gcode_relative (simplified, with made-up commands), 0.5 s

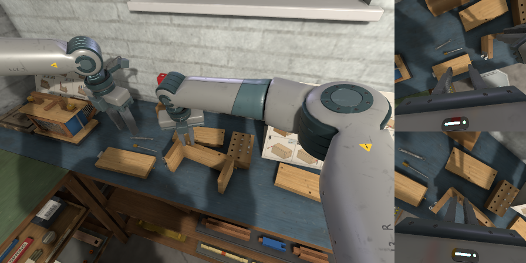R 661 130 121, 23 1 -97, 38 -92 8, 19. L 603 318 196, 12 -2 -99, -18 -98 0, 50. Base. Camera 226 -61 636, 67 24 -70, 30 -95 -4

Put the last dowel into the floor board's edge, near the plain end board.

T1 G91 G1 X1.9 Y-5.8 Z24.2 A0.5 B0.3 C-1.7 S19.2
